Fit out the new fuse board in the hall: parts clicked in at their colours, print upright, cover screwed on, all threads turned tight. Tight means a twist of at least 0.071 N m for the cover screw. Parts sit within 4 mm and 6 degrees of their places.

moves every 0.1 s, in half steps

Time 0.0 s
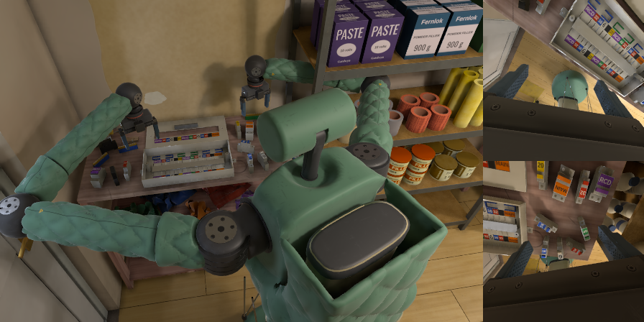C545 R509734563500600500586500551110e633699556 L398724500500600500586500552110e350683384

R501498498 L501498498
E491500
E467498
E434497
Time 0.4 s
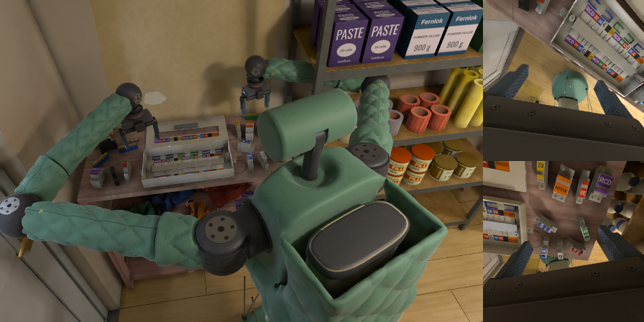C545 R508734563500600500586500551110e633699556 L398724500500600500586500552110e350683384

E400495
E374494
E361493
E362493
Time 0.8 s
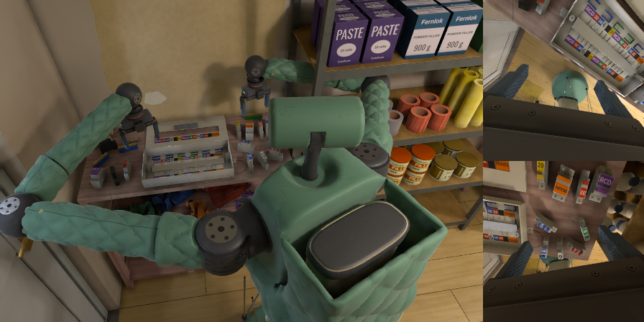C545 R508734563500600500586500551110e633699556 L398724500500600500586500552110e350683384

L502496498 E378494
R502496498 E408496
E444498
hold
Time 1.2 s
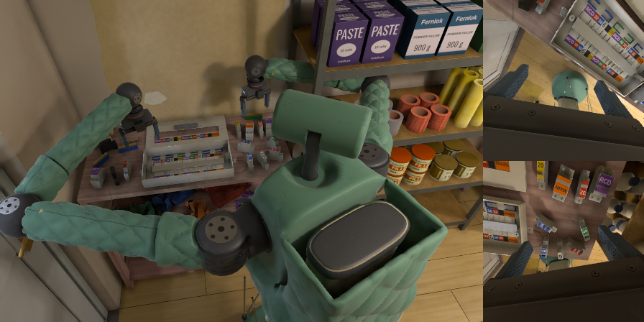C545 R509734563500600500586500551110e633699556 L398723500500600500586500552110e350683384

hold
hold
hold
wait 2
R496506505499504503500
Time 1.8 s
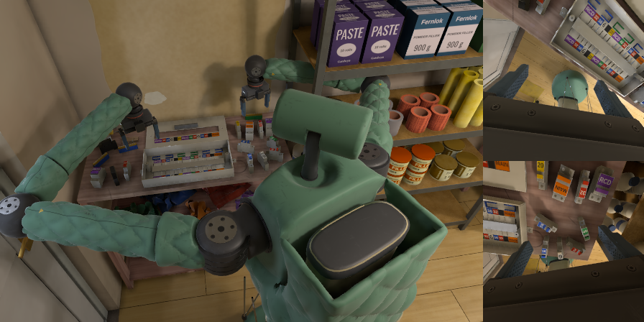C545 R508734563500600500586500551110e633699556 L398723500500600500586500552110e350683384

R488518511498506505500
R477530516497512511500
R470538520493516517500
R467536519491518522500
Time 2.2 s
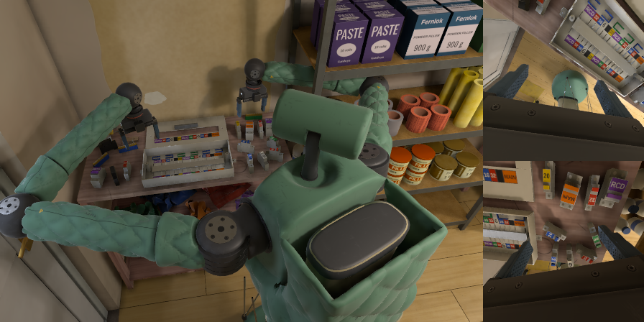C545 R503741567491599496590510543110e633703555 L398724500500600500586500552110e350683384

R470528515490516525500
R472516512490514530500
R475510508489514531500
R479502506490512528500
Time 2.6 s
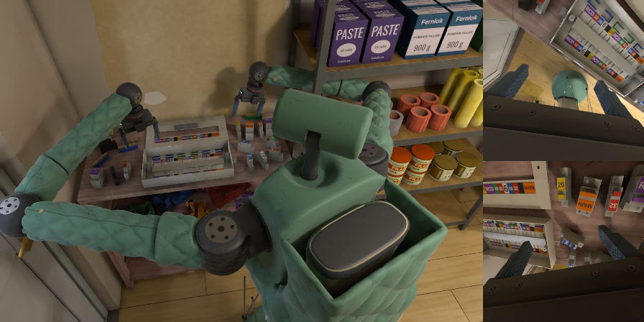C545 R498745570473596491590528533110e636709553 L398723500500600500586500552110e350683384

R481498507491512527500
R487496505495508521500
R494496501496506513500
R497496499
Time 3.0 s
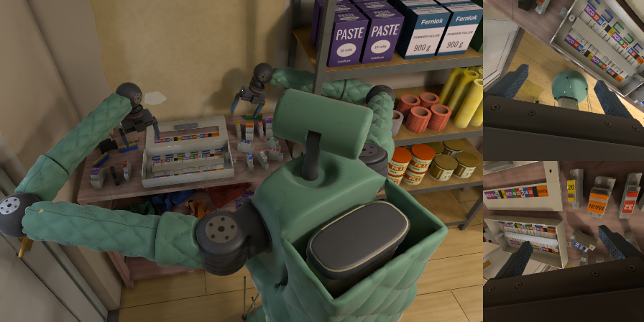C545 R495745571458590489586544525110e640713551 L398723500500600500586500552110e350683384

hold
hold
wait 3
R503494496
hold
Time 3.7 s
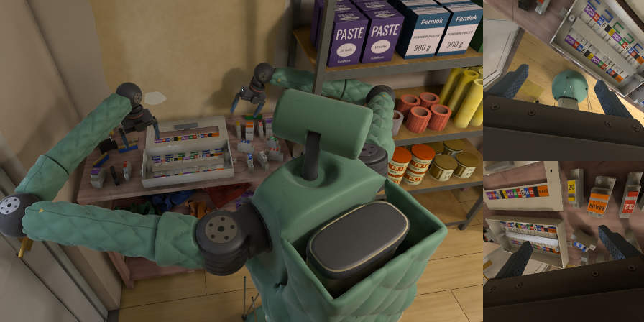C545 R495744571458590489586544525110e640713551 L398723500500600500586500552110e350683384

hold
hold
R497496499498502505500
R496494500497504511500
R494488505496506518500
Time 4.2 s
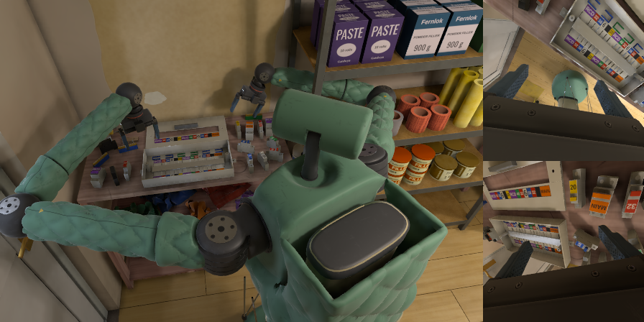C545 R494744571454588488585547523110e642713550 L398724500500600500586500552110e350683384

R493484508492510524500
R493478513491512531500
R496476513490512532500
R499470516490512534500e529512483
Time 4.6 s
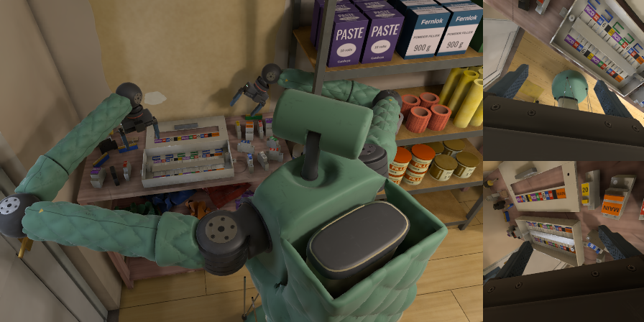C545 R493740574437576487575564513110e648717547 L398723500500600500586500552110e350683384

R502468517492514533500e527514482
R508464521492514533500e530514480
R511462521492514533500e528520479
R517458525492514533500e529516478
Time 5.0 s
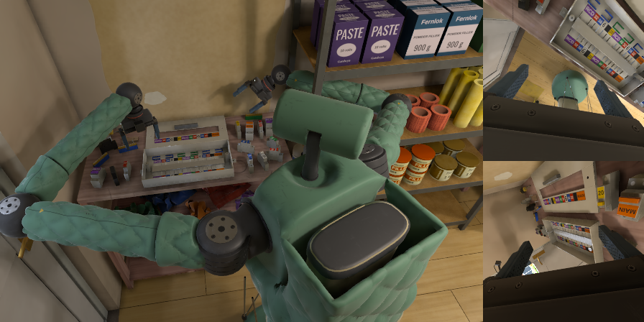C545 R494733579419558490558581502110e657718542 L398724500500600500586500552110e350683384

R523458524492514533500
R532456528494514532500
R537456528493514530500
R542454530493514530500
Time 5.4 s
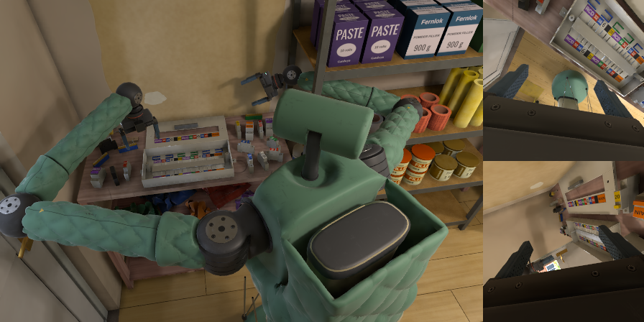C545 R500725585407538497538592492110e666719535 L398723500500600500586500552110e350683384

R549454529494516532500
R560454530494516532500
R566458527493516530500
R571462524494516528500
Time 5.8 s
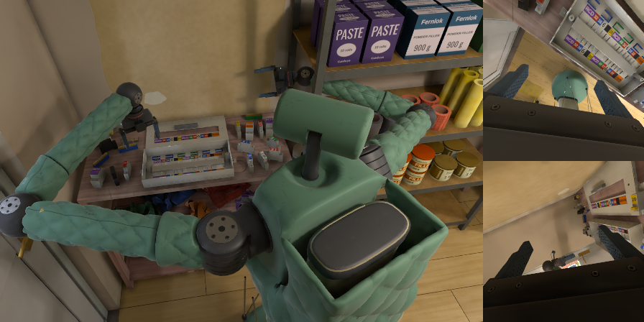C545 R512716592402516506515598485110e676721526 L398723500500600500586500552110e350683384

R574468521495514525500e538510460
R568474515495512521500e534506465
R563478508495510516500
R557484502496508513500
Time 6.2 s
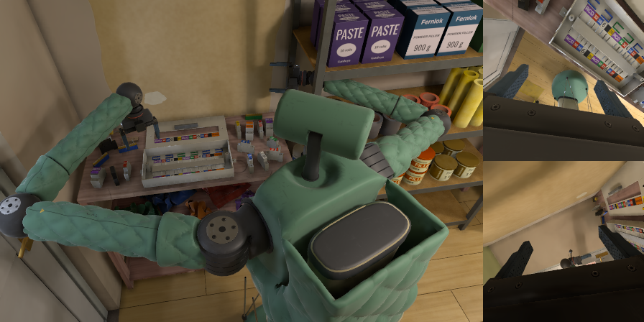C545 R527711596401502515499598480110e686720517 L398723500500600500586500552110e350684384

R554486500497506513500
R555490497497506511500
R552492492497504508500
R549492491499504507500
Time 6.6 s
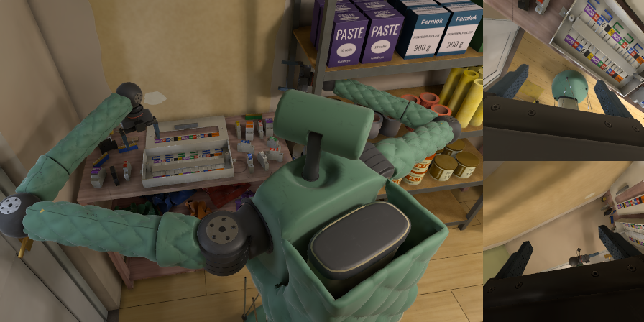C545 R538709596402495519491597478110e693722508 L398723500500600500586500552110e350684384

R546494488498504505500
R546496485496504506500e514530466
R545496482496502506500e509546464
R551498476496502506500e507560456
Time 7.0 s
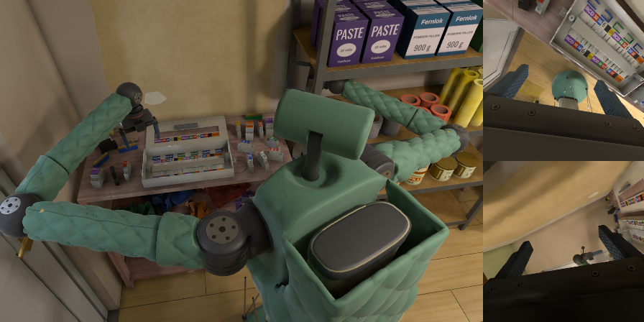C545 R548709594403491522486596476110e697727500 L398723500500600500586500552110e350684384

R557498471e510556450
R568500461497500504500e512566435
R574500451495498503500e514562426
R577504440495496503500e519550418
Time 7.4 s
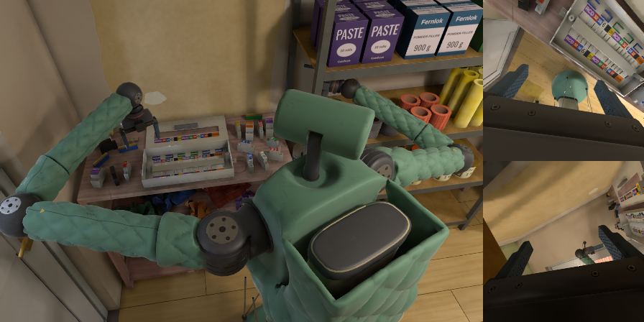C545 R562709587403490522484595473110e701740484 L398723500500600500586500552110e350684384

R577506431494496501500
R573508422494494501500
R569504420494492501500e515530411
R567506416496490500500e513526410
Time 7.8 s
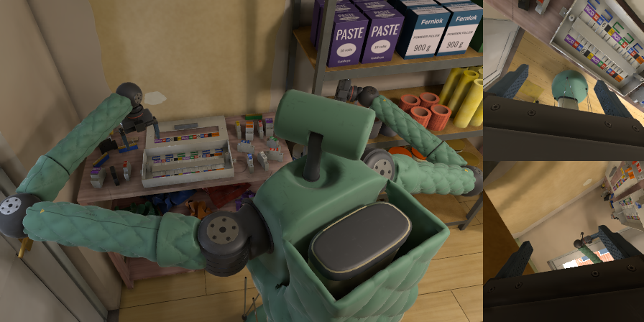C545 R578711572402490520484594468110e706747463 L398723500500600500586500552110e350684384

R564506414496488500500e512522413
R562506410495488498500e507522413
R558504407495488498500e504520411
R556502408497488499500e500516412
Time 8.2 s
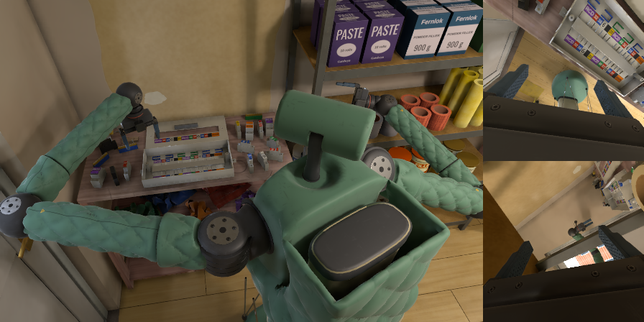C545 R592713554401492513488592464110e708752442 L398723500500600500586500552110e350684384

R555502405497488499500e497516411
R554502403497488499500e496514412
R552500404497486499500e484528416
R550500405498486501500e465550419
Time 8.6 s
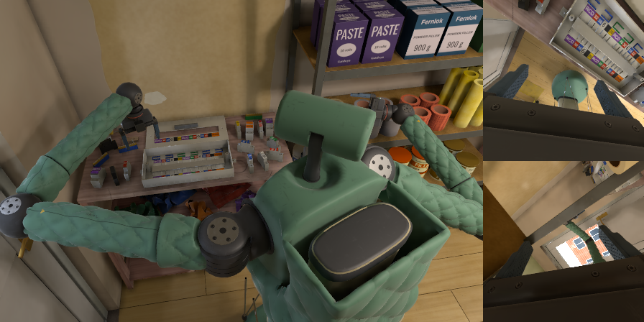C545 R604714534400494506492592461110e706756421 L398723500500600500586500552110e350684385

R551502402498488501500e463544415
R546502405500490500500e463540423
R542504407502492499500e450552429
R529504429504494498500e457544448
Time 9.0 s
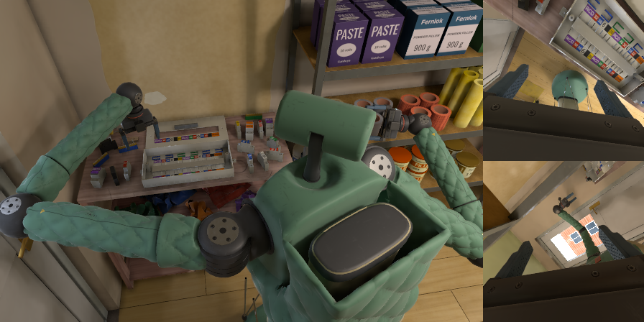C545 R614715515400494500495592460110e697766402 L398723500500600500586500552110e350684385

R518506452e474522466
R507502474503496501500e491506487
R502500490503498501500
hold
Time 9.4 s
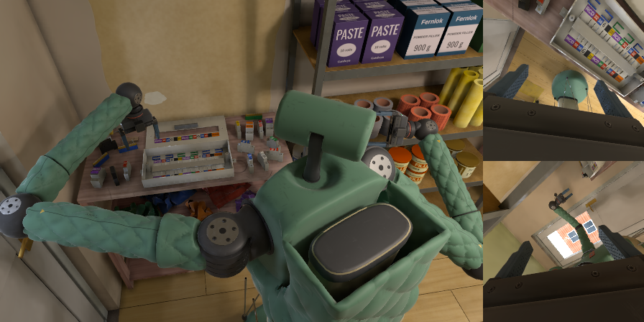C545 R617717509400495499496592462110e693769396 L398723500500600500586500552110e350684385

hold
hold
B503494494
B508481482
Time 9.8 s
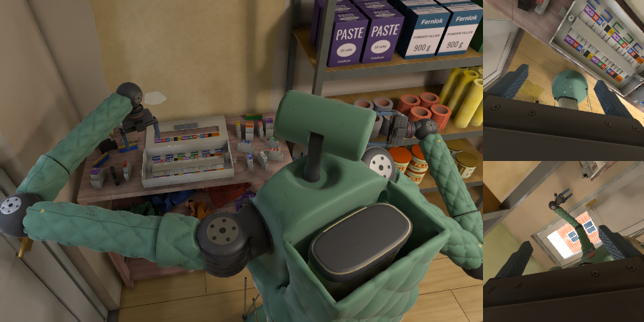C545 R617716508400495499496592462110e694769396 L399723501500600500586500551110e351684387

B514468470
B518460463
B519458461
B516464466
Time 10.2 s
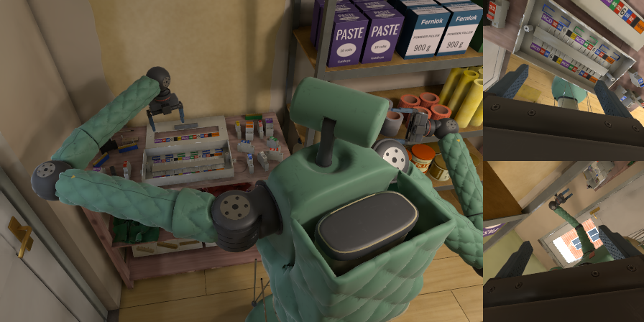C545 R640717516401495509492592462110e704769395 L423724530500600499591500542110e362684420

B511475476
hold
R486488483
hold
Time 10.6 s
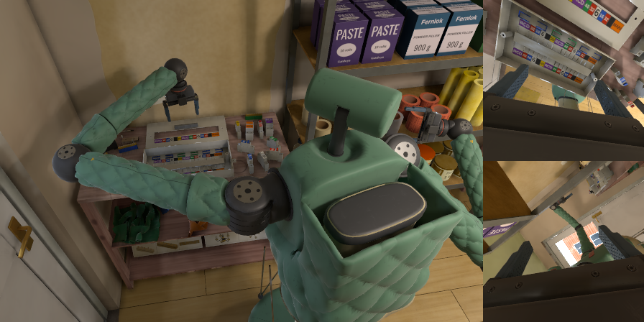C545 R649716515401495513490592463110e708769392 L432723539500600500592500539110e367684430

hold
hold
hold
hold
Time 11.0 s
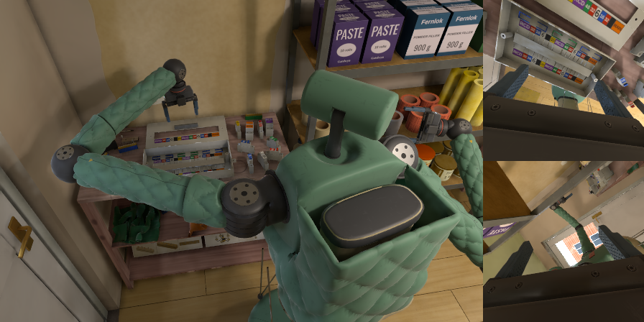C545 R649717517401495513490592463110e708769393 L432724540500600499592500538110e368684433

hold
hold
hold
hold
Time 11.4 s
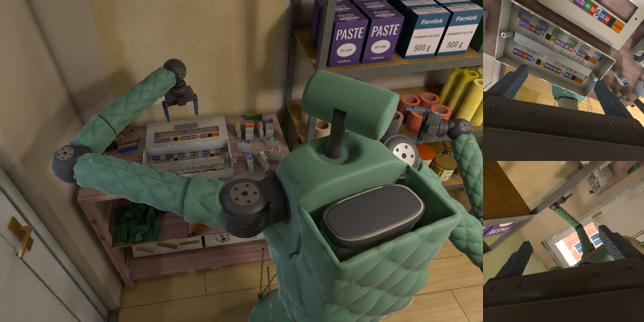C545 R649716516401495513490592463110e708769393 L432723539500600500592500539110e367684432

E510501
E531503
E561506
E594509
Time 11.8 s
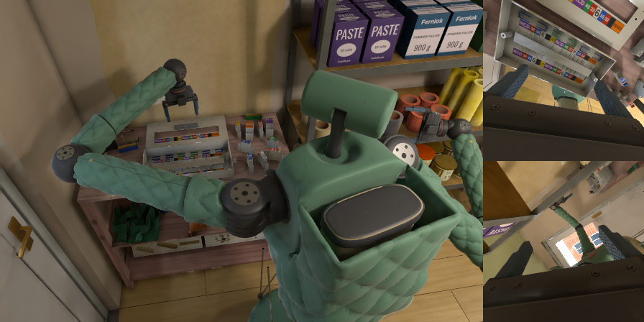C545 R649717516401495513490592463110e708769393 L432723540500600500592500539110e367684432

E623513
E645515
E658517
E661517
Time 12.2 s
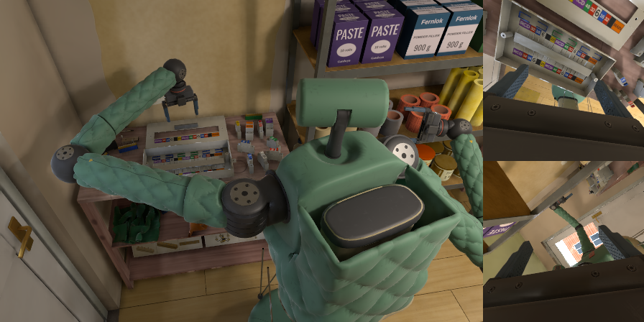C545 R649717516401495513490592463110e708769393 L432723539500600500592500539110e367684432

E653516
E636514
E611512
E578508
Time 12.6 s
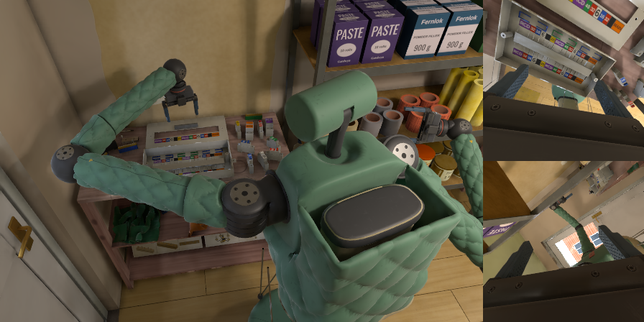C545 R649717516401495513490592463110e708769393 L432723539500600500592500539110e367684432

hold
hold
hold
hold
